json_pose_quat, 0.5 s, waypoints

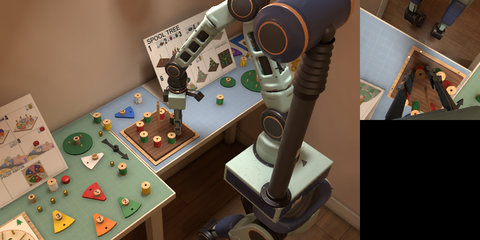R 404 99 60, -1 0 -100, -71 70 0, 39. Base. Camera -401 780 1125, 54 -46 -70, -65 -76 0
{"arm": {"position": [0.404, 0.099, 0.060], "rotation": [0.005, 0.385, -0.923, 0.000], "gripper": 0.039}, "base": [0.000, 0.000, 0.000]}

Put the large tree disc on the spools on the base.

{"arm": {"position": [0.405, 0.083, 0.091], "rotation": [0.004, 0.380, -0.925, 0.000]}}
